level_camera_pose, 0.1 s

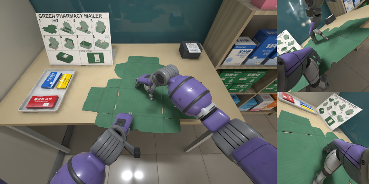R 30 529 406, 0 100 0, -65 0 76, 96, tips 16 -12 123, 21 106 124, 4 105 125, -12 107 121. L -47 539 206, 2 99 12, -18 12 -98, 27, tips 16 -18 106, 16 -77 108, 6 -43 74, -10 -40 66. Base. Head 7 53. Camera 545, 0 79 61, 100 0 0
R508632352500600500435500576096t500500500i500500500m500500500r500500500 L488635302502599512482512402027t500500500i500500500m500500500r500500500 B500500500 E500500

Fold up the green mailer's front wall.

R508635351501600499435501576096m500501501 Li499500500
